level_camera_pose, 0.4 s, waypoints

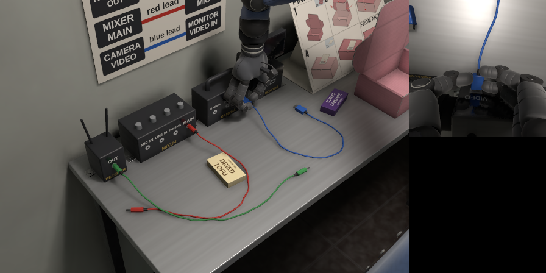R 123 862 1070, -1 100 -2, -74 -2 -68, 11, tips 0 -19 158, 15 12 159, -15 18 160. Base. Camera 903, 0 68 73, 100 0 0
R531716518499600498426498432011t500500500i500500500m500500500 B500500500

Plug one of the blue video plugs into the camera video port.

R529715520499600498426498432000t500516491i500487493m500485493 B500500499
